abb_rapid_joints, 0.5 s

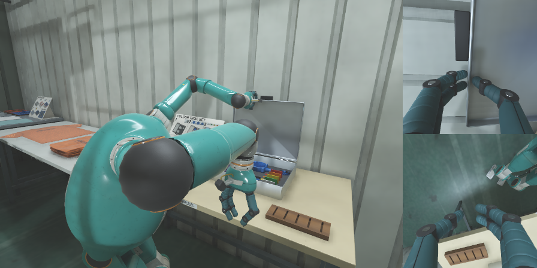R joints 108 103 -75 136 -70 86 112, 330 -298 151, 0 0 -100, -58 82 0, 22, tips 0 -20 145, 12 18 146, -12 19 146. L joints 147 74 -123 108 -143 99 -72, 601 416 401, 61 79 -5, -3 -3 -100, 8, tips 0 13 144, 12 -12 146, -12 -12 147. Torso joints 438. Base. Camera 177 -792 511, 10 96 -25, 100 -10 1
T_ROB_R: MoveAbsJ [107.7,103.0,-75.0,136.3,-70.2,86.5,112.0], vmax, fine, tool0;
T_ROB_R: g_MoveTo 21.5;
T_ROB_R: Set_thumb [0.0,-20.1,145.4];
T_ROB_R: Set_index [11.5,18.3,146.5];
T_ROB_R: Set_middle [-11.5,18.8,146.4];
T_ROB_L: MoveAbsJ [147.2,73.6,-122.8,108.3,-143.3,99.5,-72.0], vmax, fine, tool0;
T_ROB_L: g_MoveTo 7.9;
T_ROB_L: Set_thumb [0.0,12.7,144.4];
T_ROB_L: Set_index [11.5,-12.3,146.0];
T_ROB_L: Set_middle [-11.5,-12.2,146.5];
Set_torso [437.8];
Set_base [0.0,0.0,0.0];

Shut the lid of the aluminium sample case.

T_ROB_R: g_MoveTo 21.9;
T_ROB_R: Set_thumb [0.0,-20.2,145.3];
T_ROB_R: Set_index [11.5,18.4,146.4];
T_ROB_R: Set_middle [-11.5,19.2,146.3];
T_ROB_L: g_MoveTo 39.8;
T_ROB_L: Set_thumb [0.0,28.8,145.5];
T_ROB_L: Set_index [11.5,-28.8,146.5];
T_ROB_L: Set_middle [-11.5,-28.2,146.5];
